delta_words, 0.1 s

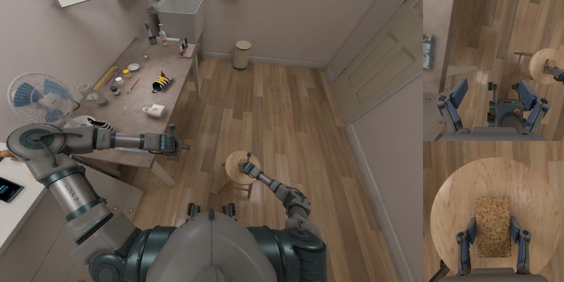R 262 1088 392, 5 91 42, 98 2 -18, 61. L -179 691 349, 1 93 37, 100 -1 0, 96. Base. Head 0 60. Camera 1556, 0 87 49, 100 0 0

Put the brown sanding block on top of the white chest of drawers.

R up 8 tipaway 0 close 8 L right 0
